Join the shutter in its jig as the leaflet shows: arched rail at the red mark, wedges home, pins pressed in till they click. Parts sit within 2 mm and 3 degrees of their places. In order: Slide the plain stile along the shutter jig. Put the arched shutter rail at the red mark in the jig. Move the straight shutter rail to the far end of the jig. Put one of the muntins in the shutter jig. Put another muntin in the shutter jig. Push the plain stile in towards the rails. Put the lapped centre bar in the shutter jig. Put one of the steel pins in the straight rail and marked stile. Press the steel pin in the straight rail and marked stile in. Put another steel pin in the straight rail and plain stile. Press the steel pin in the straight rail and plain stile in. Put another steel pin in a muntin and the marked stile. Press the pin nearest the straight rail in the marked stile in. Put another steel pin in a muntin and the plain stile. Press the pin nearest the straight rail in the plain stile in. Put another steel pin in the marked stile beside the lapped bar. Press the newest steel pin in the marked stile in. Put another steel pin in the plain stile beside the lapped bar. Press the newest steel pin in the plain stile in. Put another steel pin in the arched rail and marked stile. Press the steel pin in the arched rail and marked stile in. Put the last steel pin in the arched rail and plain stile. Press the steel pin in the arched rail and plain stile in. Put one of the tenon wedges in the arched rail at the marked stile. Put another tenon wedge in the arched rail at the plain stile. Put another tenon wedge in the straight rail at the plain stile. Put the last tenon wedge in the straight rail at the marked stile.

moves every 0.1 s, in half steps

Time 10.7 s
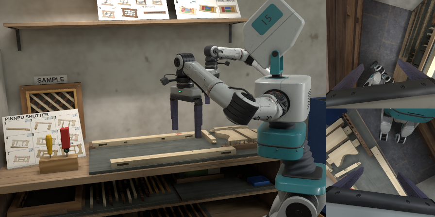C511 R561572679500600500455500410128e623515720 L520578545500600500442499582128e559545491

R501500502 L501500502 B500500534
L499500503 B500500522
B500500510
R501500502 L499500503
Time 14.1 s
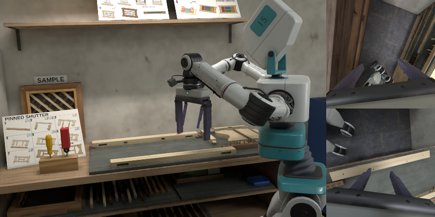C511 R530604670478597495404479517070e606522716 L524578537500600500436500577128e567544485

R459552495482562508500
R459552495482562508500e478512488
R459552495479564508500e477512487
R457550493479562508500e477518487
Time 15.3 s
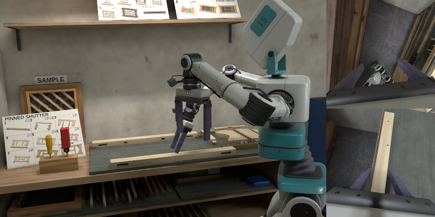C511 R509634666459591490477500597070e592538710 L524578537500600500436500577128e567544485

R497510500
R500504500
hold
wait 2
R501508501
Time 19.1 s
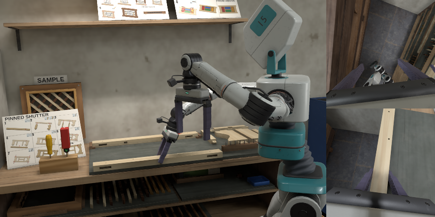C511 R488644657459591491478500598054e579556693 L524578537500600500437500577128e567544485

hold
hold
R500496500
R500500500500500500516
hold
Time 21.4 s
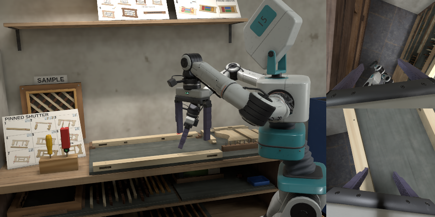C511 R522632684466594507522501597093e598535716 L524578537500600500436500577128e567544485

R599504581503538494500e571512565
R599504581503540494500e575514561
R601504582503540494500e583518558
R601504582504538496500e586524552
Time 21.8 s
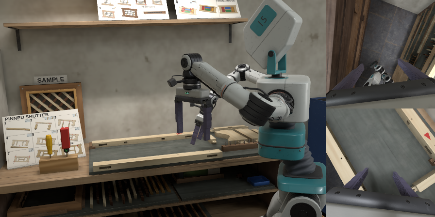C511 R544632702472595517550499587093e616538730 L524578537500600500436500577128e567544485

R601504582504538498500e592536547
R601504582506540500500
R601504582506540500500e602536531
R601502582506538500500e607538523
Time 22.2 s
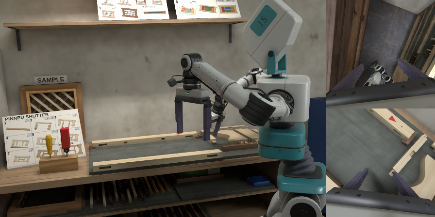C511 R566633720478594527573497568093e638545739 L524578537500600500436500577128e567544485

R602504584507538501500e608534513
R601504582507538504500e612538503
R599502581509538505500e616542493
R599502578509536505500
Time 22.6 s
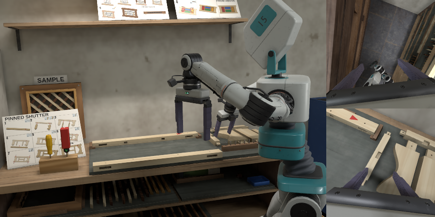C511 R588633738484591538589498545093e664554740 L524578537500600500436500577128e567544485

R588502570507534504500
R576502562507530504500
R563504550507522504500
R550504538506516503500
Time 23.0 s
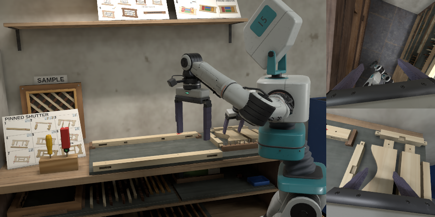C511 R604634750488589544596500526093e684560734 L524578537500600500436500577128e567544485

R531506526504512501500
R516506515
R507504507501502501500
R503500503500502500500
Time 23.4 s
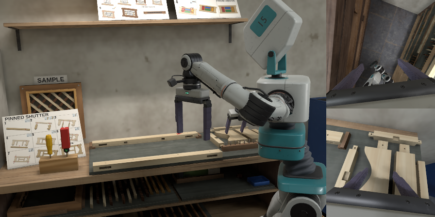C511 R608635753489588546598500522093e688562732 L524578537500600500436500577128e567544485

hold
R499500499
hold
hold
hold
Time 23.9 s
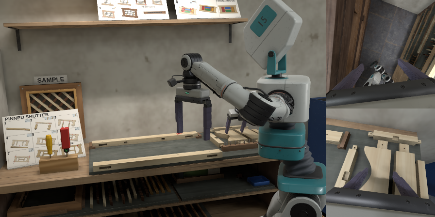C511 R607635753490588546598500522093e687561732 L524578537500600500436500577128e567544485

R497510500
R496520502
R496530502
R499536501
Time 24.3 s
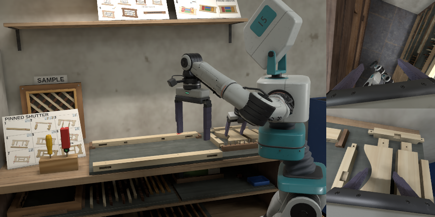C511 R607640753490588546598500522093e685561733 L524578537500600500436500577128e567544485

R500532500
R500520500
R500508500
hold
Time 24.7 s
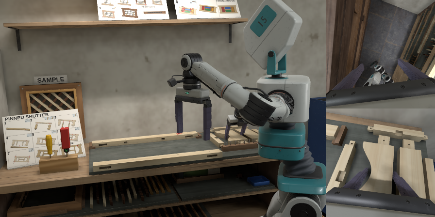C511 R607644753490588546598500522093e684560734 L524578537500600500437500577128e567544485

hold
R500500500500498500460
R500500500500498500460
R500500500500500500460
hold
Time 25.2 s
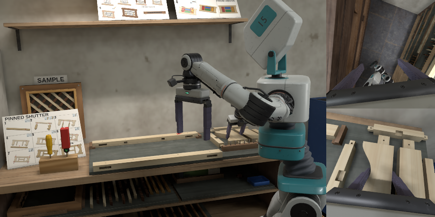C511 R607644753490588546597500522077e684560734 L524578537500600500437500577128e567544485

R499500499501500501460
R499500499500500500490
R500500500500500500490
R500500500500500500490
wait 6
R500490500
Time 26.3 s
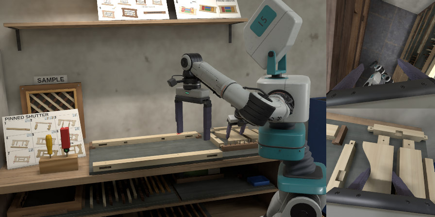C511 R607644753490588546598500522077e684560734 L524578537500600500436500577128e567544485

R499476499
R494456500
R486444495
R462444482
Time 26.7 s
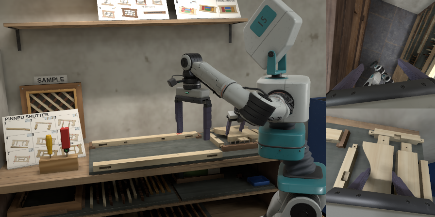C511 R606636752490588546598500522077e685560733 L524578537500600500436500577128e567544485

R434456469
R409472457
R396486450
R390494448
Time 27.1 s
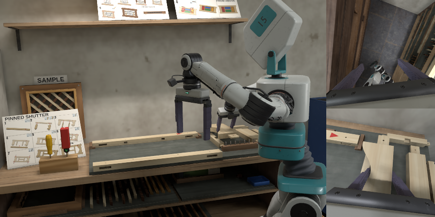C511 R588630744491588546598499521077e662554740 L524578537500600500436500577128e567544485

R390496448500498503500
R395496449e374476489
R399498450
R410500455
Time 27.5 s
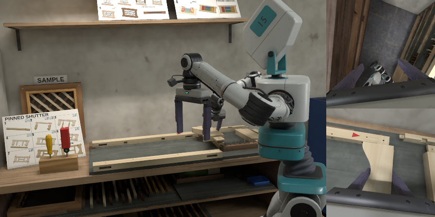C511 R564630733490588546598499522077e633550739 L524578537500600500437500577128e567544485

R425504461
R439508471
R452514478
R465524484
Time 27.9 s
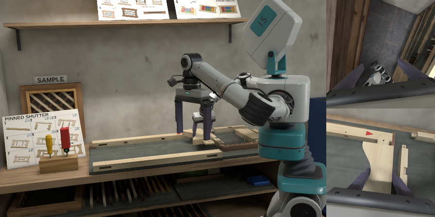C511 R550633726490588546598500522077e618551733 L524578537500600500437500577128e567544485

R475532488
R487538493
R497540497
R500530500
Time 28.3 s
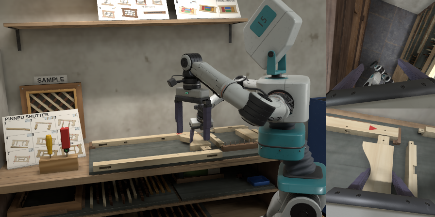C511 R547641724490588546597500522077e613555731 L524578537500600500437500577128e567544485

R501518499
hold
R501500499
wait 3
R501500501
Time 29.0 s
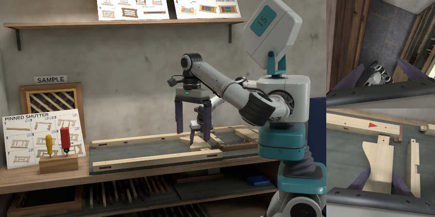C511 R547644724489588546597500522077e613557731 L524578537500600500436500577128e567544485

R500500506
R499500510
R498500511
R498500511
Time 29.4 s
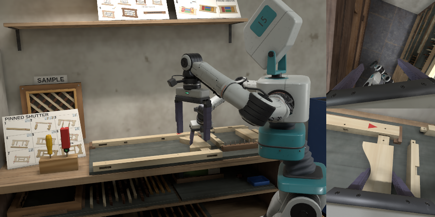C511 R547644726490588546597500522077e613557731 L524578537500600500436500577128e567544485

R498500511
R498500511
R496500513
R496500513
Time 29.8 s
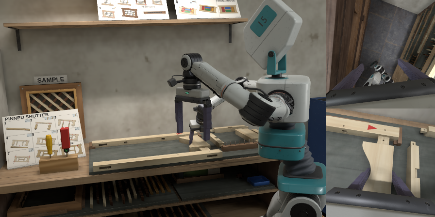C511 R546644729490588546598500522077e614557732 L524578537500600500437500577128e567544485

R498500511
R498500511
R498500511e500496500
R498500511e496496499
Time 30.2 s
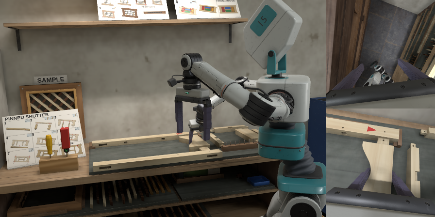C511 R546644731490588546597500522077e615556732 L524578537500600500437500577128e567544485

R496500510e500500497
R496500513
R496500513
R496500513
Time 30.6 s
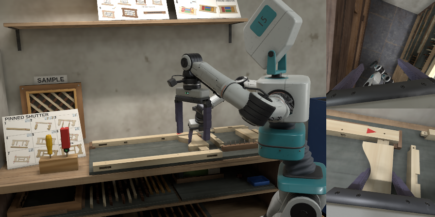C511 R545644733490588546598500522077e615556732 L524578537500600500436500577128e567544485

R498500511
R498500511
R498500511
R498502511
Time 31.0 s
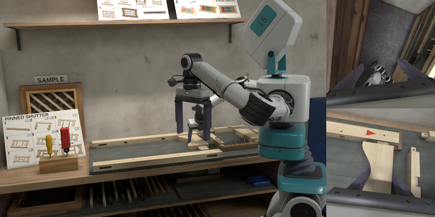C511 R545644736490588546597500522077e616556732 L524578537500600500436500577128e567544485

R496502510
R498502511
R496502513
R496502513
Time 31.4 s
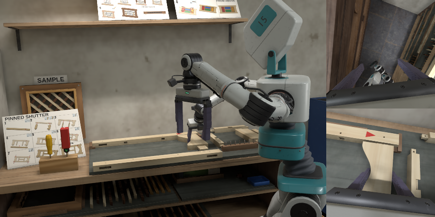C511 R544644738490588546598500522077e616557733 L524578537500600500437500577128e567544485

R498502511
R498502511
R496502513
R496502513
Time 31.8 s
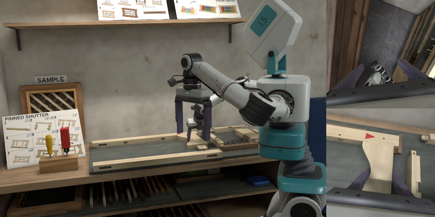C511 R544644739490588546598500522077e616557733 L524578537500600500436500577128e567544485

R498502514
hold
R500500500
hold
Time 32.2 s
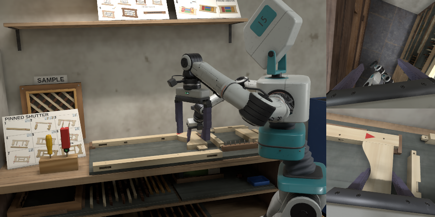C511 R543644739490588546598500522077e616557733 L524578537500600500436500577128e567544485

hold
hold
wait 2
R501500501
R500504503501500501516
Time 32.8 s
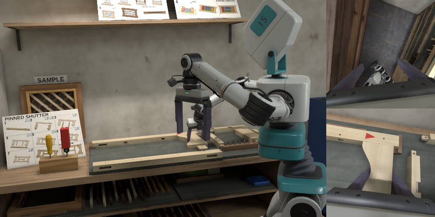C511 R544644739490588546597500522077e616557733 L524578537500600500436500577128e567544485

hold
hold
R499502501500500500500
hold
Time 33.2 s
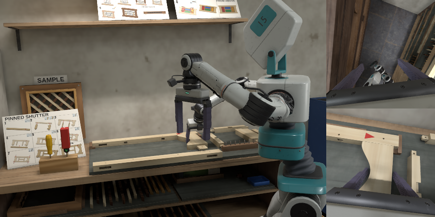C511 R544644740490588546598500522093e616557733 L524578537500600500437500577128e567544485

hold
hold
hold
R501488499
R501474499
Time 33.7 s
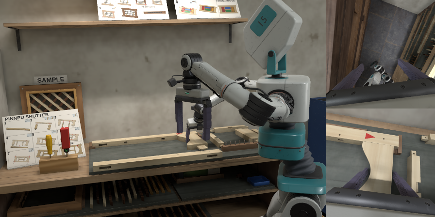C511 R544643740490588546598500522093e617557733 L524578537500600500436500577128e567544485

R503460500
R510454501500500500460
R534460510500500500460
R564472519501500499460
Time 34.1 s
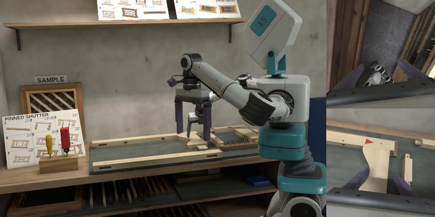C511 R547634740489588546597500522093e622553735 L524578537500600500436500577128e567544485

R593484526
R613492531500502500460
R623500532499502499460e628504520
R626504532499500499460e632510508
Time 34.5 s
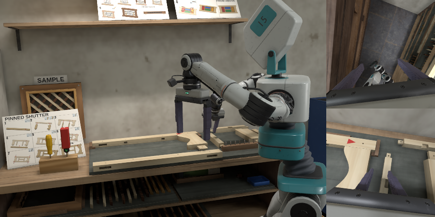C511 R571632747489588546598500522053e646553741 L524578537500600500437500577128e567544485

R626502532501500499460
R626502532501500499460
R626504529499502499461
R624504528e641532445
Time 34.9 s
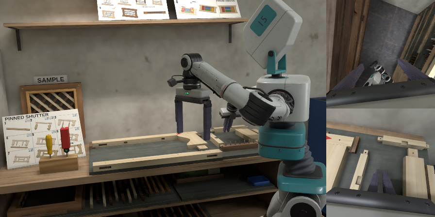C511 R598632753489588546597501522013e678558736 L524578537500600500437500577128e567544485

R626504526e637532428
R624504525e627530413
R615504520e605520410
R601504514e587512412
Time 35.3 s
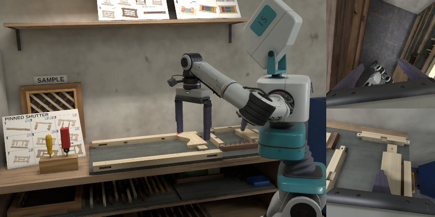C511 R625633759489588546598501522000e706564718 L524578537500600500436500577128e567544485

R584504509501500499500
R564504507
R543502504
R526500502
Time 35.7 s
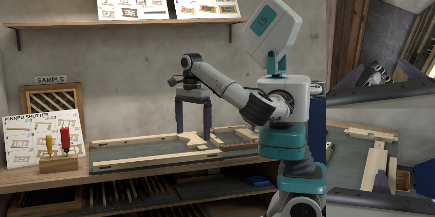C511 R639634760489588546597500522000e717564704 L524578537500600500436500577128e567544485

R511502500
hold
hold
R500500500
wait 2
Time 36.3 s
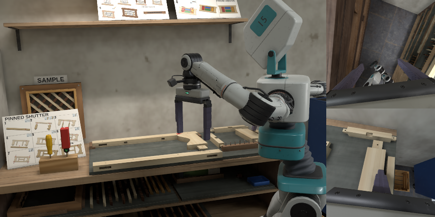C511 R641634760490588546598500522000e718564703 L524578537500600500437500577128e567544485

R500508500
R500516500
R501522501
R501524501
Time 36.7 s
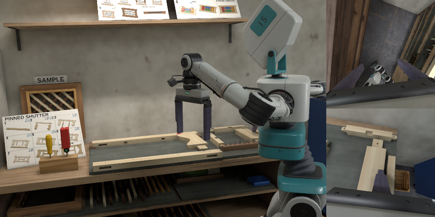C511 R641637760490588546598500522000e717564703 L524578537500600500437500577128e567544485

R499520501
R499522501
R500524500
R499524501
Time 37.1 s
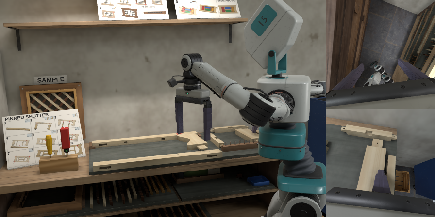C511 R641637760490587548598500522000e717564704 L524578537500600500437500577128e567544485

R494524500
R487524499
R477524495e484512520
R467524494
